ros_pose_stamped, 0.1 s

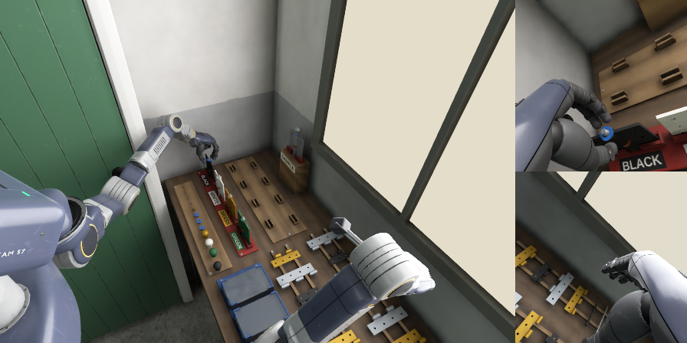R 582 -198 1170, 0 0 -100, 100 0 0, 96, tips 15 -12 123, 21 106 124, 4 106 125, -13 107 122, -28 104 102. L 573 606 968, 3 0 -100, -100 -9 -3, 25, tips 15 -27 125, 24 -67 126, 7 -67 125, -10 -41 66, -21 -39 59. Base. Camera 199 -311 1749, 42 63 -66, 83 -55 0
right_pose: {position: {x: 0.5816, y: -0.1982, z: 1.1702}, orientation: {x: 0.707, y: 0.707, z: -0.002, w: 0.000}}
right_gripper: {position: 0.0960}
right_thumb: {thumb_x: 0.0150, thumb_y: -0.0121, thumb_z: 0.1231}
right_index: {index_x: 0.0211, index_y: 0.1057, index_z: 0.1242}
right_middle: {middle_x: 0.0040, middle_y: 0.1063, middle_z: 0.1253}
right_ring: {ring_x: -0.0125, ring_y: 0.1067, ring_z: 0.1216}
right_little: {little_x: -0.0281, little_y: 0.1044, little_z: 0.1022}
left_pose: {position: {x: 0.5732, y: 0.6059, z: 0.9684}, orientation: {x: -0.739, y: 0.673, z: -0.011, w: 0.011}}
left_gripper: {position: 0.0248}
left_thumb: {thumb_x: 0.0155, thumb_y: -0.0271, thumb_z: 0.1246}
left_index: {index_x: 0.0238, index_y: -0.0669, index_z: 0.1258}
left_middle: {middle_x: 0.0066, middle_y: -0.0669, middle_z: 0.1252}
left_ring: {ring_x: -0.0097, ring_y: -0.0405, ring_z: 0.0657}
left_little: {little_x: -0.0212, little_y: -0.0393, little_z: 0.0594}
base: {forward: 0.0000, left: 0.0000, turn_left: 0.000}

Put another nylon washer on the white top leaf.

right_pose: {position: {x: 0.5815, y: -0.1982, z: 1.1702}, orientation: {x: 0.707, y: 0.707, z: -0.001, w: 0.000}}
right_thumb: {thumb_x: 0.0149, thumb_y: -0.0120, thumb_z: 0.1231}
left_pose: {position: {x: 0.5725, y: 0.6059, z: 0.9741}, orientation: {x: -0.739, y: 0.673, z: -0.011, w: 0.010}}
left_gripper: {position: 0.0250}
left_thumb: {thumb_x: 0.0157, thumb_y: -0.0278, thumb_z: 0.1247}
left_index: {index_x: 0.0238, index_y: -0.0670, index_z: 0.1258}
left_little: {little_x: -0.0209, little_y: -0.0394, little_z: 0.0595}
base: {forward: 0.0000, left: -0.0001, turn_left: 0.000}
